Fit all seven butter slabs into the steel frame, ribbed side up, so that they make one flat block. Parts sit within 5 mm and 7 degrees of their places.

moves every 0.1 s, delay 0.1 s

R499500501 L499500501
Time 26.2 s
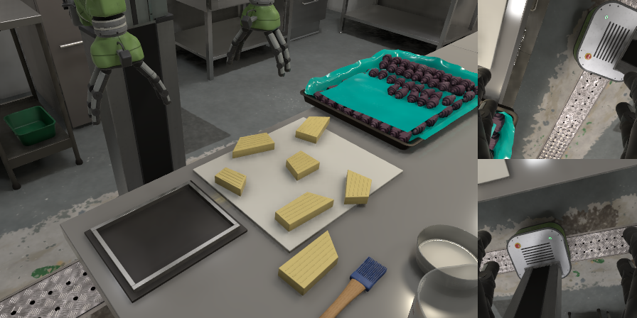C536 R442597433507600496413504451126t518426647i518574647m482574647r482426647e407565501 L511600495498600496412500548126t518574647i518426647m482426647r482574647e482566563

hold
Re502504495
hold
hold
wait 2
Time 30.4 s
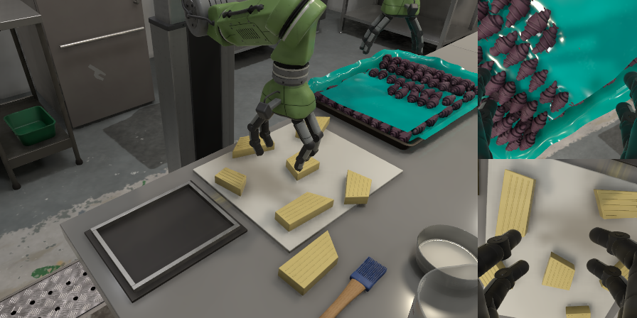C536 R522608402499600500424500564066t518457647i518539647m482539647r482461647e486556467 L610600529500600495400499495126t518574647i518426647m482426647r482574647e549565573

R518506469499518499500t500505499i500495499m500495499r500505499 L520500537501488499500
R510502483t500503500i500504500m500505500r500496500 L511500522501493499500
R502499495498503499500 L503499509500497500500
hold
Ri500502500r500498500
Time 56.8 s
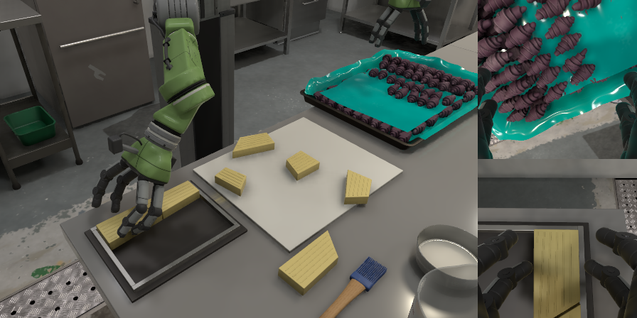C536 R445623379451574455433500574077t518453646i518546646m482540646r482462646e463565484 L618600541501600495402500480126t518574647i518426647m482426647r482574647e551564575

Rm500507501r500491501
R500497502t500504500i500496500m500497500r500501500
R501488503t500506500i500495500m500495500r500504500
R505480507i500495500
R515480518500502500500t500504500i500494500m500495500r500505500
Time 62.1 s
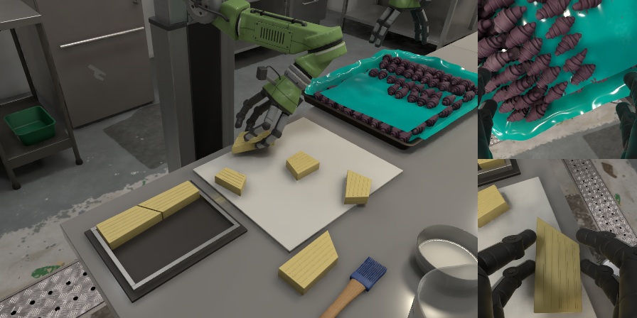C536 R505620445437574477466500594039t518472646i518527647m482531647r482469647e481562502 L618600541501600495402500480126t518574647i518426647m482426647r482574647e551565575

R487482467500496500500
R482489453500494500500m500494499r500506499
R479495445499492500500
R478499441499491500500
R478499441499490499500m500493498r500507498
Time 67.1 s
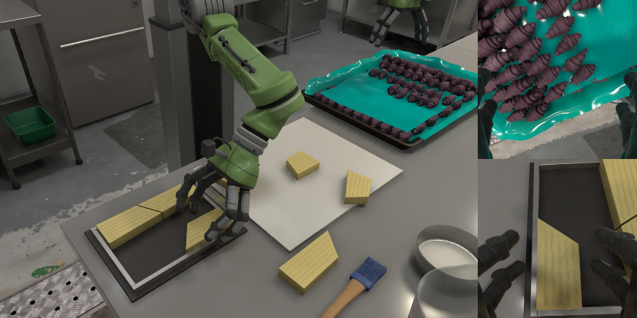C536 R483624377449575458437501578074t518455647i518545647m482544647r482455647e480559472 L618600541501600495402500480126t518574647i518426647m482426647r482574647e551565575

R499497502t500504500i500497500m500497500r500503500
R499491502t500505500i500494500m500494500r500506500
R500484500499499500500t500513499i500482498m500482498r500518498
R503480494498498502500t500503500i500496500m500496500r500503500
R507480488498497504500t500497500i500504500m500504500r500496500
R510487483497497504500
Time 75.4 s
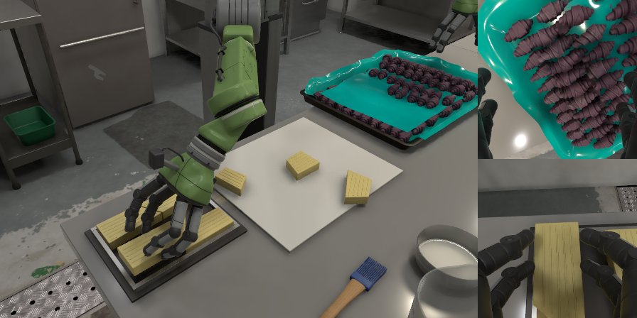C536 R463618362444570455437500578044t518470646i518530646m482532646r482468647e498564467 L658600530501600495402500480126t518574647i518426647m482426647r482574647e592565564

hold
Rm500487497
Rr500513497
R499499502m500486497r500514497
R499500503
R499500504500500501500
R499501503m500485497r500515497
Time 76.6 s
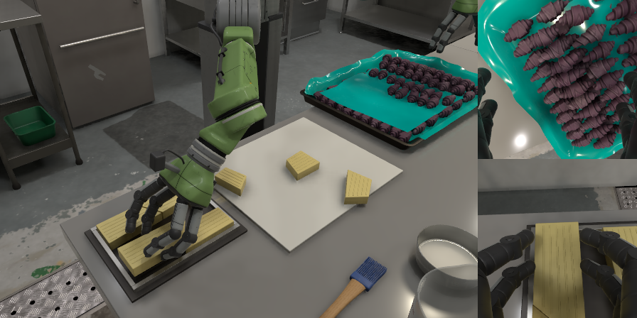C536 R462620363444569455437500578044t518470646i518530646m482532647r482468647e498565467 L658600530501600495402500480126t518574647i518426647m482426647r482574647e592565564

R500507501r500516496
R500505500m500483496r500517496
R500503498
R500500498
R500499499
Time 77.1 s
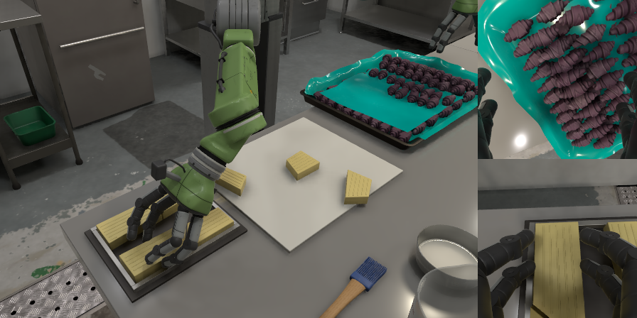C536 R463624362444569455437500578044t518470646i518530646m482531647r482469647e498565466 L658600530501600495402500480126t518574647i518426647m482426647r482574647e592565564

Rr500518495
Rm500482495
R500499501
Rt500494500i500506500m500488496r500511496
R500498501t500488500i500512500m500495498r500504498
Rt500485500i500516500m500502499r500497499
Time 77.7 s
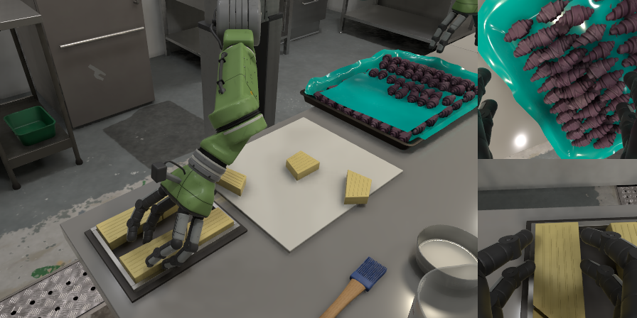C536 R463624362444569455437500578050t518467646i518533646m482532646r482468646e498565466 L658600530501600495402500480126t518574647i518426647m482426647r482574647e592565564

Rm500505500r500495500
Ri500506500m500507500r500493500
Rm500510500r500491500
Rm500510500r500491500
Rr500493500
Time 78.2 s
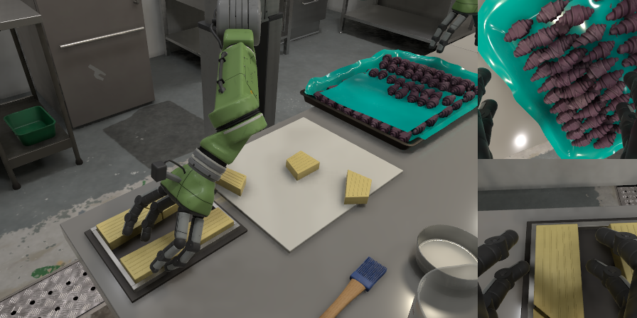C536 R463623362444569455437500578076t518454646i518546647m482541646r482459646e498565466 L658600530501600495402500480126t518574647i518426647m482426647r482574647e592565564

hold
hold
R500489502t500503500i500497500m500496500r500504500
R502480505500502500500t500509500i500492500m500494501r500506501
R510477516500508499500t500505500i500490500
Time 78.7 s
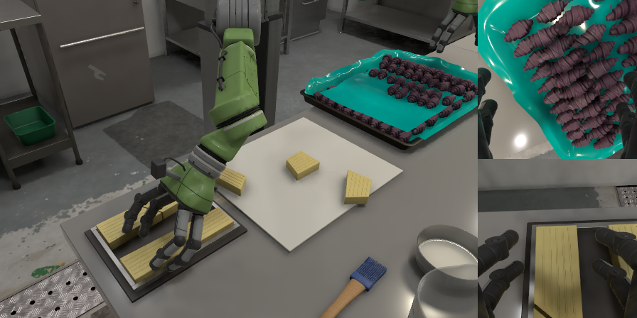C536 R463621362444569455438500578073t518456646i518545647m482544646r482456646e498565466 L658600530501600495402500480126t518574647i518426647m482426647r482574647e592565564

R517482527500514499500t500505500i500495500m500495500r500505500
R522488534500521499500t500504500i500496500m500495500r500505500
R524494537501527499500t500504500i500495500m500494500r500506500
R523498535501530499500t500512498i500482497m500483497r500517497
R522500533501530499500t500503500i500496500m500496500r500504500
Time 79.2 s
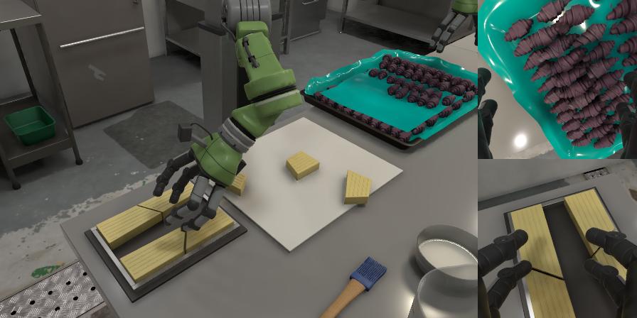C536 R472614378434571476467501594054t518464646i518535647m482535647r482465647e503564470 L659600531501600495402500480126t518574647i518426647m482426647r482574647e593565564

R521500533501530499500t500498500i500504500m500504500r500497500
R520499532501530499500i500509501m500508501r500492501
R519499533501530499500
R520499534500530498500
R521500536500530498500
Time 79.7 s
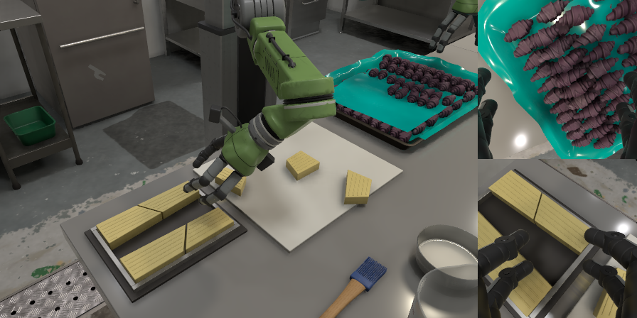C536 R484615397433572515524501597055t518465646i518535646m482535646r482465646e509558462 L659600530501600495402500480126t518574647i518426647m482426647r482574647e592565564

R522500537500529499500
R521502535500525499500
R518502530501519499500
R510502520501511499500e501488499 Le501501499
R503500508
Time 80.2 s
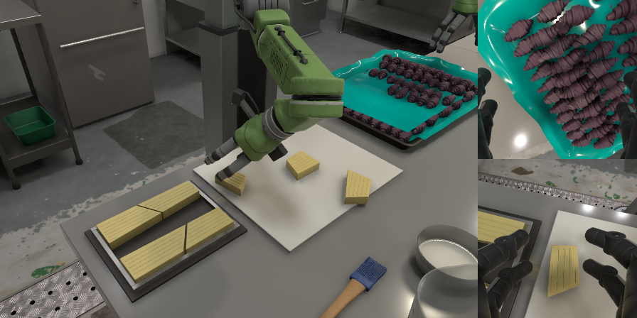C536 R493615413444574538557501582055t518465646i518536646m482535646r482465646e510554463 L659601530501600495402500480126t518574647i518426647m482426647r482574647e592565564

hold
R500500501500501500500
hold
hold
R499499501
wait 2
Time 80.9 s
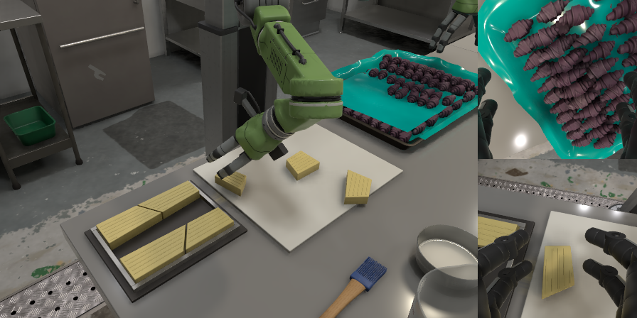C536 R494616414445574539559501581055t518465646i518536646m482535646r482465646e510552462 L659600530501600495402500480126t518574647i518426647m482426647r482574647e593565564

R499500501
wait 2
R499499501
hold
R499503501
R500511501501500500500
R500515501
R500515501
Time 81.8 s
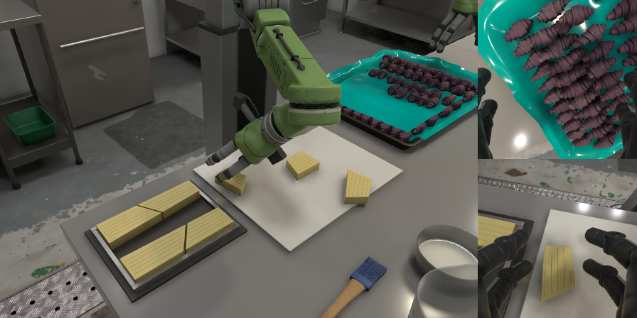C536 R493619414445573540559500581055t518465646i518536646m482535646r482465646e510553462 L659600531501600495402500480126t518574647i518426647m482426647r482574647e593565564

R499512501
R499510501
R500506501
R500502501
hold
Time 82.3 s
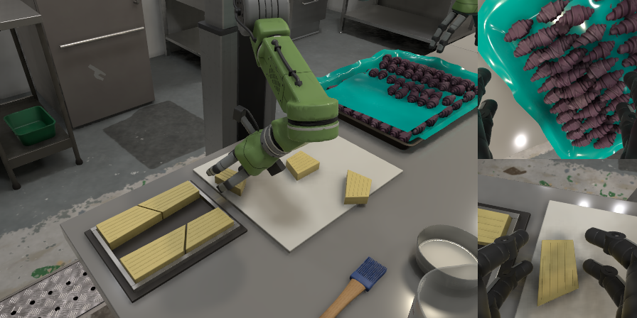C536 R493624414445573540559500581055t518465646i518536646m482535646r482465646e510557461 L659600530501600495402500480126t518574647i518426647m482426647r482574647e592565564

hold
Rt500505500i500495500m500495500r500505500
Rt500510500i500489500m500489500r500511500
Rt500503500i500495500m500495500r500505500
Rt500511498i500483496m500483496r500517496
Rt500503500i500497500m500497500r500503500
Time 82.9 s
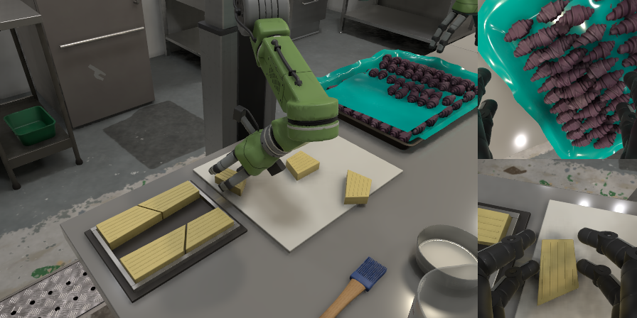C536 R493624414445573540559500581041t518471646i518528646m482528646r482472646e510557461 L659600530501600495402500480126t518574647i518426647m482426647r482574647e593565564

Rt500503501i500498501m500502501r500498501
Rt500504499i500493498m500488497r500512497
Rt500514495i500479492m500475491r500525491
Rt500516494i500476490m500471489r500529489
Rt500494503i500510504m500498501r500502501
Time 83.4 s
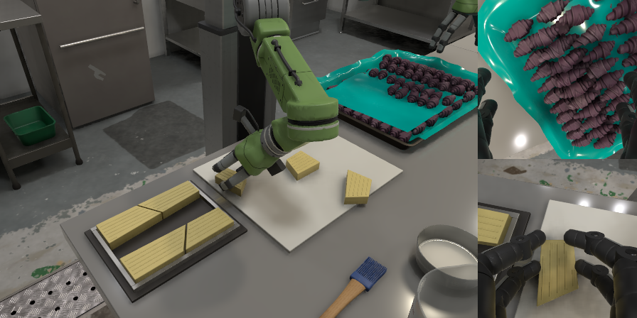C536 R493624414445573540559500581009t518485643i518510641m482525646r482475646e510557461 L659600530501600495402500480126t518574647i518426647m482426647r482574647e593565564

R500496501t500488505
R500490501
R499484500m500496500
R497479499500499500500r500504499e499485500 Le501501499
R490478493500494500500m500495499r500505499
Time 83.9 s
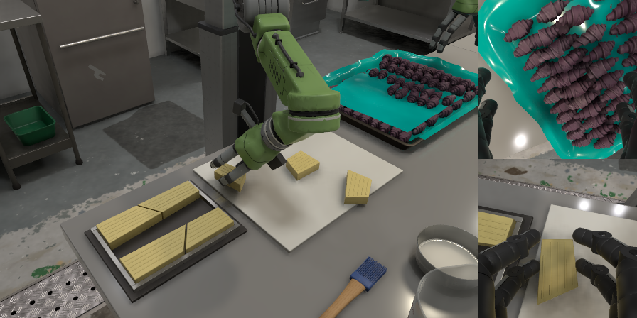C536 R493620414445574540559500581031t518476647i518524647m482527648r482473647e510555461 L659601530501600495402500480126t518574647i518426647m482426647r482574647e593565564

R481479483500486500500
R475485476500479500500m500494499r500506499
R472492473500474500500m500494498
R471497473500472500500r500507499
R472499474500471500500m500493498r500507498
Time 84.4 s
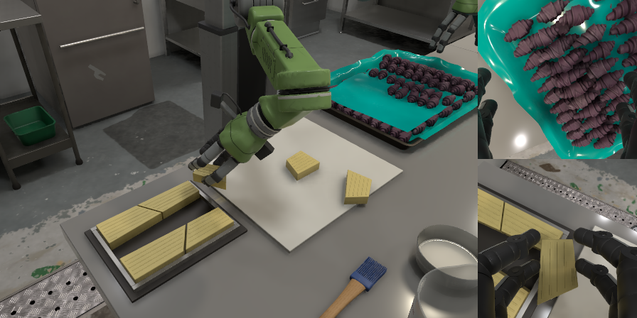C536 R480612400435574517525500597032t518476647i518524647m482526647r482474647e507554465 L659600530501600495402500480126t518574647i518426647m482426647r482574647e593565564

R473499476499471500500m500493498r500508498
R473500477499471500500
R473499477499471500500m500492498r500508498
R473499476499471500500
R472501475499471500500m500491498r500509498
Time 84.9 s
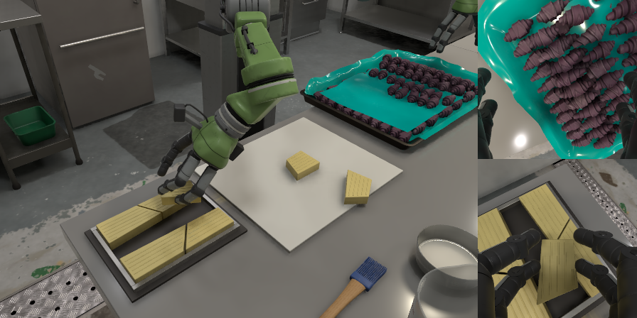C536 R466612386435574483474499597032t518476647i518524647m482526647r482474647e501560474 L659600530501600495402500480126t518574647i518426647m482426647r482574647e593565564

R470505473499471500500r500509497
R470510473499473500500m500491497r500510497
R471513475499476500500m500490497
R478511481498483500500r500510497
R490506492
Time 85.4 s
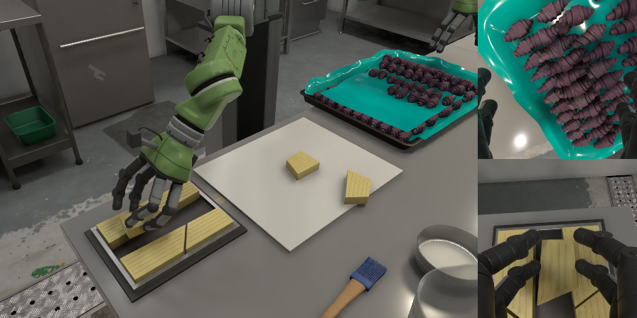C536 R453617373447574459438499578032t518476647i518524647m482526647r482474647e495562475 L658600530501600495402500480126t518574647i518426647m482426647r482574647e593565564

R498501499499497499500m500489497
Rr500511497
Rm500488497
hold
Rr500512497
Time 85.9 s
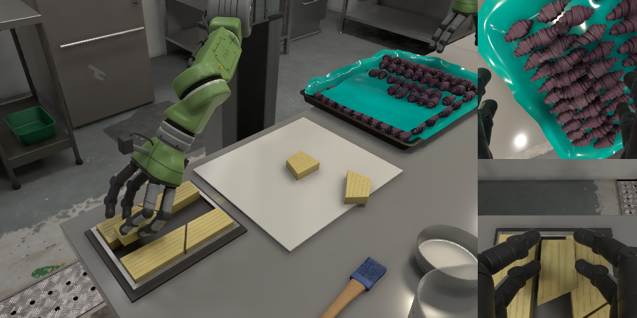C536 R452618371450574456434500575032t518476647i518524647m482526647r482474647e494563475 L659600530501600495402500480126t518574647i518426647m482426647r482574647e593565564

Rm500487497
R501500500
Rr500513497
Rm500486497
hold
Rm500486496r500514496
Rm500486496e500507500
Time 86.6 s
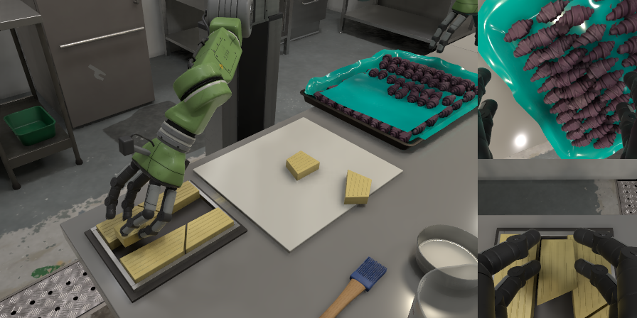C536 R452618371450574456434500575032t518476647i518524647m482525647r482474647e494563475 L659600530501600495402500480126t518574647i518426647m482426647r482574647e593565564

R498500498500500501500
R498500494500500502500r500515496
R498500493500501502500m500485496
R498501495m500485495r500516495
R498500497
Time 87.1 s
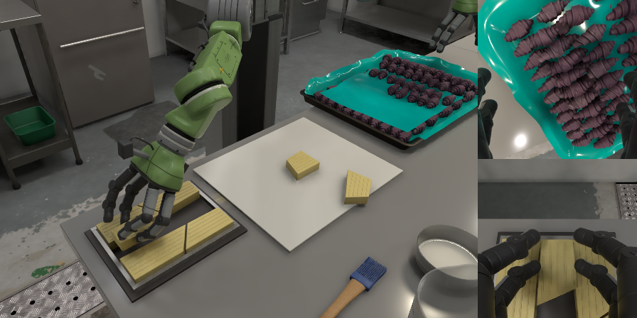C536 R452618369448573456434499576032t518476647i518524647m482525647r482474647e494564473 L659600530501600495402500480126t518574647i518426647m482426647r482574647e593566564

R499500499
R500502501m500484495
R500504501r500517495
R500504501500500501500
R500503501
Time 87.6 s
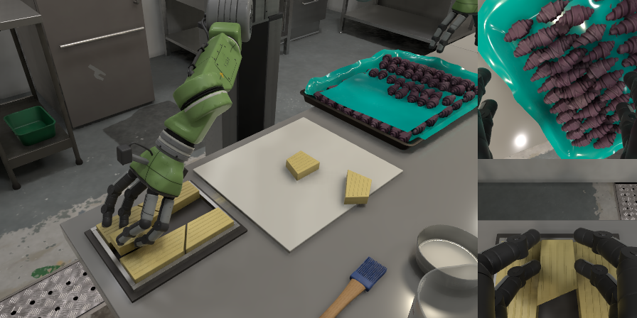C536 R451620368448573456435499576032t518476647i518524647m482525647r482474647e494564471 L658600530501600495402500480126t518574647i518426647m482426647r482574647e593566564

R499502500
R498501499m500483495r500518495
hold
Rm500483494r500518494
R500499501r500519494
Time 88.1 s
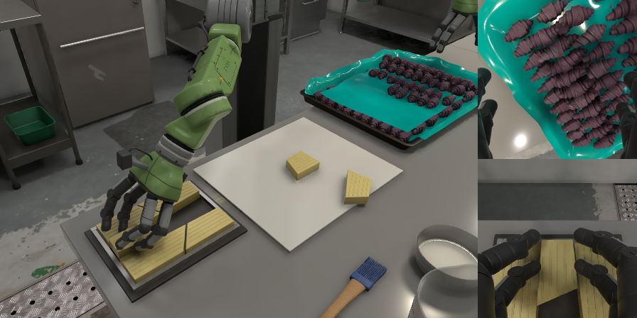C536 R451621367447573456435498576032t518476647i518524647m482525647r482474647e494564470 L658600530501600495402500480126t518574647i518426647m482426647r482574647e593566564

hold
Rt500497500i500503500m500485495r500516495
R500498501t500492500i500508500m500491496r500510496
Rt500487500i500513500m500499497r500503497
Rt500487500i500514500m500504498r500497498
Rm500506499r500494499
Rm500507500r500492500
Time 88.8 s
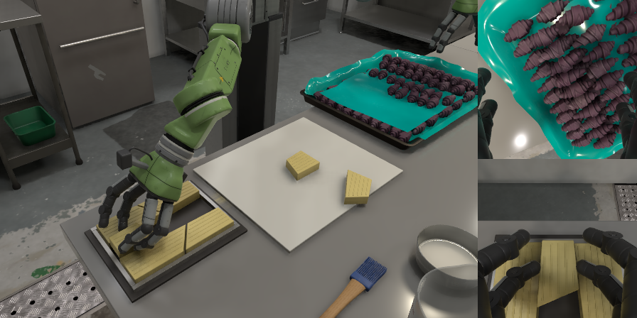C536 R451621367447573456435498576056t518464647i518536647m482528645r482474645e494564470 L658600530501600495402500480126t518574647i518426647m482426647r482574647e593566564

Rm500509502r500490501
Rt500499500m500509502r500491502
Rr500493502
R500497501r500496501
R500487501r500498500
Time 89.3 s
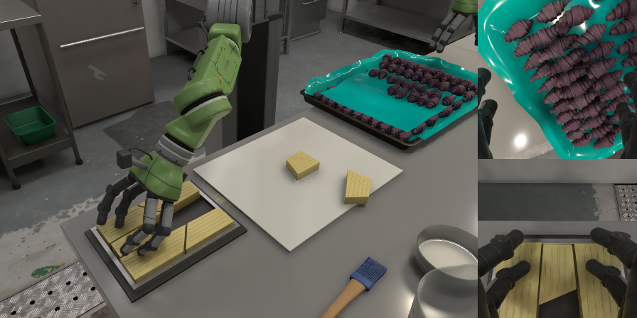C536 R451621367447573456435498576065t518459647i518541647m482539646r482461647e494564470 L658600530501600495402500480126t518574647i518426647m482426647r482574647e593566564

R500475501
R500467501
R500467502
R500478502
hold
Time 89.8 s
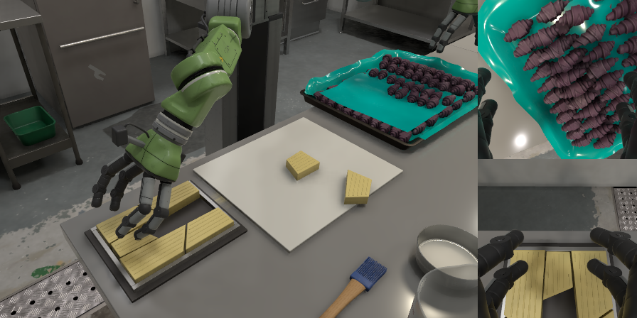C536 R451609367447573456435498576066t518459647i518541647m482540646r482459647e494562471 L658600530501600495402500480126t518574647i518426647m482426647r482574647e593566564

hold
hold
B496500500
B483500500
B467500500
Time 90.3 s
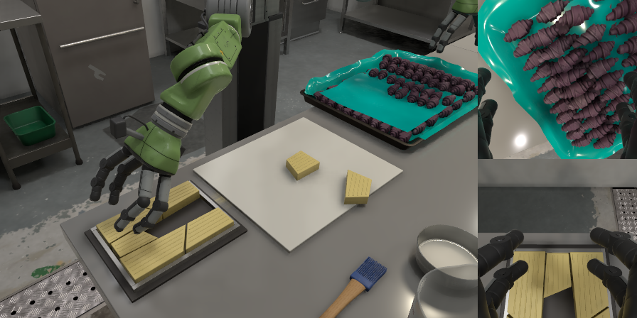C536 R451608367447573457435498576066t518459647i518541647m482540647r482459647e492561473 L658601531500600495402500480126t518574647i518426647m482426647r482574647e591566566

R496497505 B456501500
B455501500
B464501500
B480500500
hold
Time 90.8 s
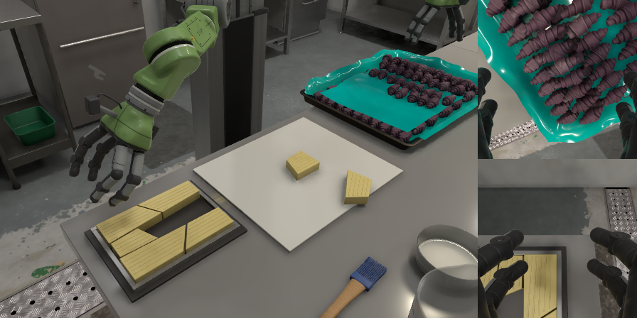C536 R435606385448573456435499576066t518459647i518541647m482540646r482459647e479561488 L643599548501600494402500480126t518574647i518426647m482426647r482574647e578566581

hold
hold
hold
R494496508499500499500
hold
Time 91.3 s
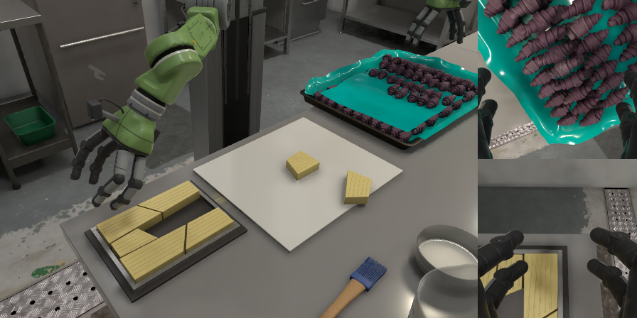C536 R438608382447573457435498576066t518459647i518541647m482540646r482459647e480562488 L645601545500600495402499481126t518574647i518426647m482426647r482574647e578566580

hold
R502501498
hold
hold
R509499504501499498500t500501500i500498500m500498500r500502500
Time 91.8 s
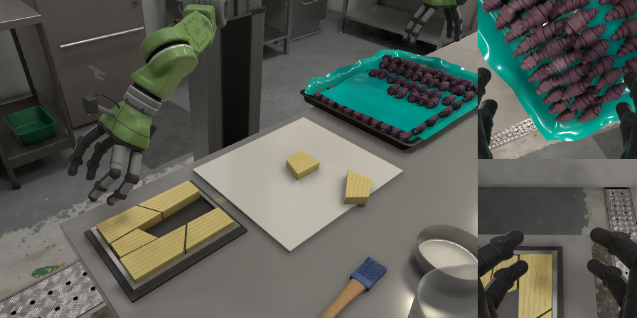C536 R437607382447573456435498576066t518459647i518541647m482540647r482459647e479561487 L645601546501600495402500480126t518574647i518426647m482426647r482574647e578566580

R521500507503498496500t500505499i500493499m500493499r500507499
R534501508506497494500t500501500i500499500m500499500r500501500
R544501507508496491500
R554503508511494489500
R562504510513492487500i500501500r500499500
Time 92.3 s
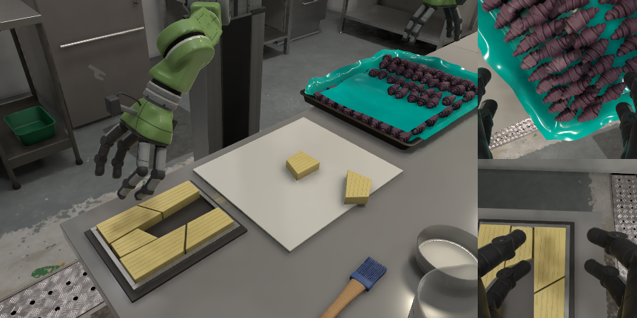C536 R450608385456580460431498573061t518461647i518538647m482538646r482462647e482560488 L644600546501600495402500480126t518574647i518426647m482426647r482574647e578566580

R566504511513491487500
R566504512513491488500
R567503512511491490500
R567503512507490493500
R568505512502490497500
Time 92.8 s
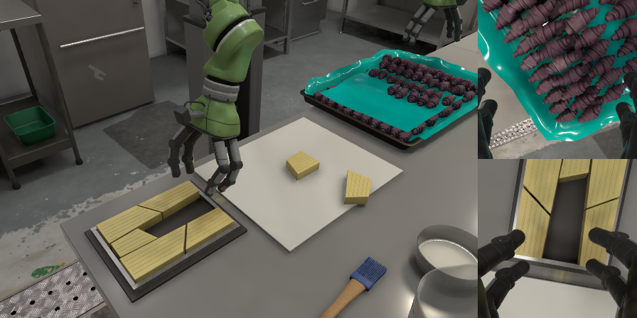C536 R485610391478594474421498561063t518461647i518539647m482539646r482461647e489556485 L644600546501600495402500480126t518574647i518426647m482426647r482574647e578566580

R568505513498490500500
R568505514493490503500
R567505514489490505500
R567505514485490506500
R567505514483491507500
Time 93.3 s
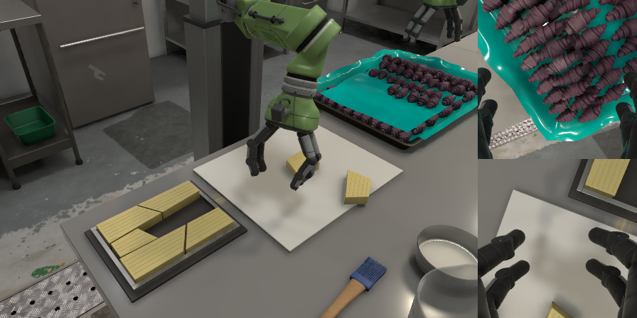C536 R524613398480590461410499544063t518461647i518539647m482539646r482461647e502560493 L645600546501600495402500480126t518574647i518426647m482426647r482574647e578566580

R565506514482492507500
R562505513483493506500
R552505511486494504500
R540503508490495502500
R522501505495497501500
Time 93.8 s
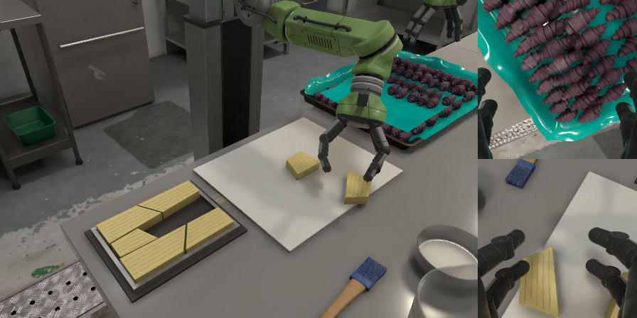C536 R556616404477573435406499533063t518461647i518539647m482539646r482461647e514562497 L645601546501600495402500480126t518574647i518426647m482426647r482574647e578566580

R507500502498499500500
R499500501
hold
hold
hold
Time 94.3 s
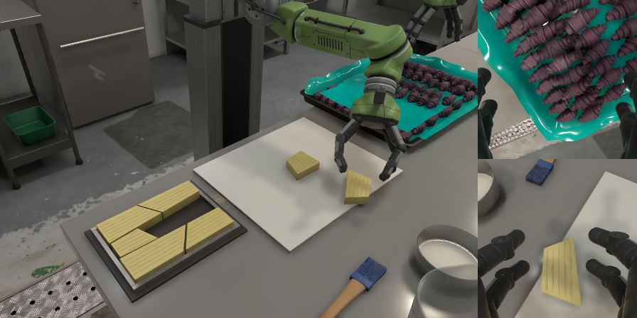C536 R560616404478571433405500532063t518461647i518539647m482539646r482461647e515562497 L644600546501600495402500480126t518574647i518426647m482426647r482574647e578566580

R498500501
R497500501
hold
hold
hold
R498507501
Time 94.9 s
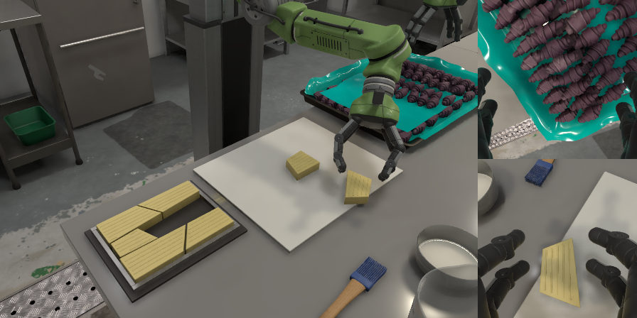C536 R559616404478571433405500531063t518461647i518539647m482539646r482461647e514563497 L645600546501600495402500480126t518574647i518426647m482426647r482574647e578566580

R498514501
R498516501
R499513501500500500500
R499511501
R499509501
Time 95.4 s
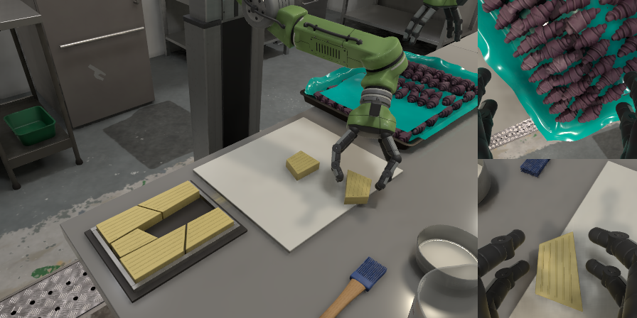C536 R559622404477571433405500532063t518461647i518539647m482539646r482461647e515564497 L645600546501600495402500480126t518574647i518426647m482426647r482574647e578566580

R499504501
hold
hold
hold
Rt500506500i500494500m500494500r500506500
Rt500511500i500489500m500489500r500511500
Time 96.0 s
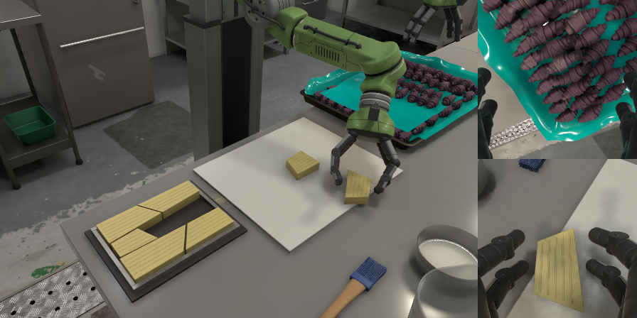C536 R559624404478571433405500532062t518461647i518539647m482539646r482461647e515564497 L645600546501600495402500480126t518574647i518426647m482426647r482574647e578566580

Rt500504499i500494499m500494499r500506499
Rt500513497i500481496m500481496r500519496
Rt500504500i500496500m500497500r500503500
Rt500506499i500492498m500490498r500510498
Rt500511497i500484495m500477494r500523494
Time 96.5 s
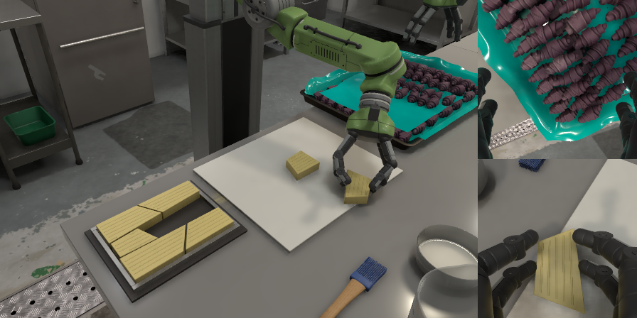C536 R559624404478571433405500532034t518474646i518524645m482530646r482470646e515564497 L645600546501600495402500480126t518574647i518426647m482426647r482574647e578566580

Rt500498501i500504501m500497500r500503500
R499496501m500498501
R499489501r500503500
R497482500m500496500r500504500
R493476499500501500500r500505500
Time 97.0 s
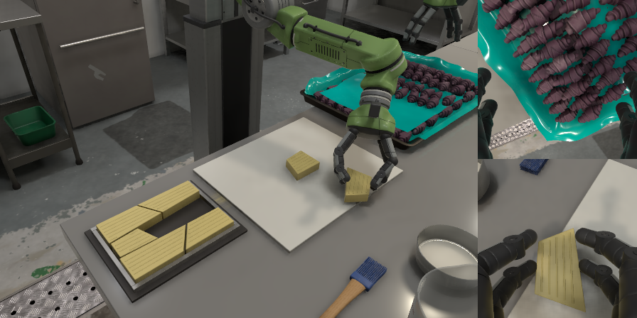C536 R559621404478571433405500532038t518473647i518526646m482530647r482470647e515564497 L645600546501600495402500480126t518574647i518426647m482426647r482574647e578566580

R480477496500503500500m500495499
R463480490500505500500m500494499r500506499
R448489487500508500500
R439495484500510500500m500493498r500507499
R434499483500511501500
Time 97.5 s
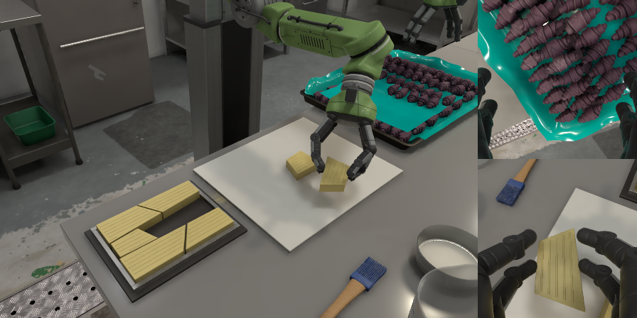C536 R542612400472571435408500539039t518472647i518527646m482530647r482470647e508564498 L645600546500600495402499480126t518574647i518426647m482426647r482574647e578566580

R433499482500512501500m500493498r500508498
R434499483499513500500m500493498
R434500483499514500500m500492498
R433500483500514501500r500509498
R434499483500513501500m500491498
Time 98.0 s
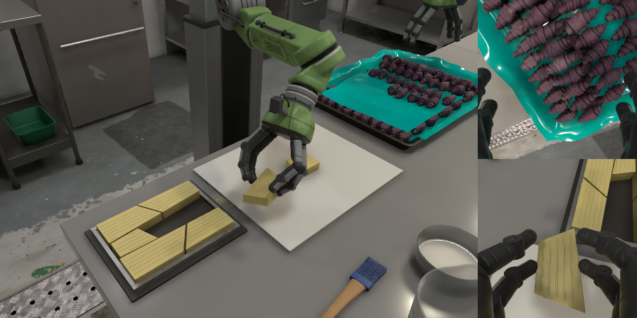C536 R507612390459571443419500559039t518472647i518527646m482530647r482470647e499565496 L645600546501600495402500480126t518574647i518426647m482426647r482574647e578566580

R434501483499512500500
R435503483499511500500m500490498
R441508485500510501500r500510497
R451513488500507501500
R467513492499504500500m500489498r500510497
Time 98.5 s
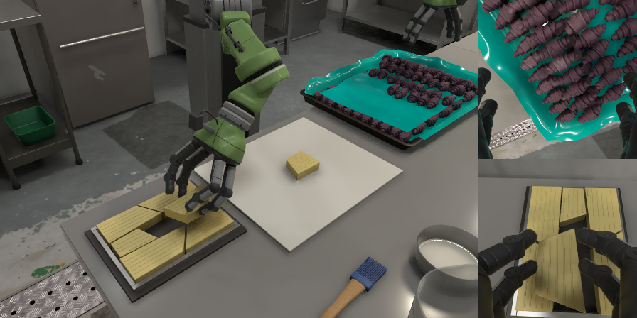C536 R472616380448571453433500574039t518472647i518527646m482530647r482471647e491564486 L644600546501600495402500480126t518574647i518426647m482426647r482574647e578566580

R485507497499502500500r500511497
Rm500488498
Rr500511498
hold
Rm500487497
